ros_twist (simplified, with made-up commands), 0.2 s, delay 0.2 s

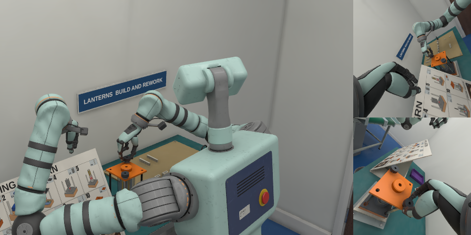R 475 -75 172, 0 0 -100, 32 95 0, 12, tips 12 22 104, 13 56 105, 6 37 53. L 426 199 324, 10 -14 -99, -58 80 -17, 9, tips 13 -29 105, 18 -50 105, 4 -50 106. Base. Camera -573 1013 957, 57 -73 -39, -78 -63 5

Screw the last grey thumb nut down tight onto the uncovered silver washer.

right_twist: {linear: {x: 0.001, y: -0.004, z: -0.002}, angular: {x: -0.02, y: -0.03, z: 0.98}}
right_gripper: {position: 0.013}
right_thumb: {thumb_x: -0.001, thumb_y: -0.016, thumb_z: 0.001}
right_index: {index_x: 0.000, index_y: 0.015, index_z: 0.000}
right_middle: {middle_x: 0.000, middle_y: 0.000, middle_z: 0.000}
left_twist: {linear: {x: 0.000, y: 0.000, z: 0.000}, angular: {x: 0.00, y: 0.00, z: 0.00}}
left_gripper: {position: 0.008}
left_thumb: {thumb_x: 0.000, thumb_y: 0.000, thumb_z: 0.000}
left_index: {index_x: 0.000, index_y: 0.000, index_z: 0.000}
left_middle: {middle_x: 0.000, middle_y: 0.000, middle_z: 0.000}
cmd_vel: {linear: {x: 0.000, y: 0.000}, angular: {z: 0.00}}
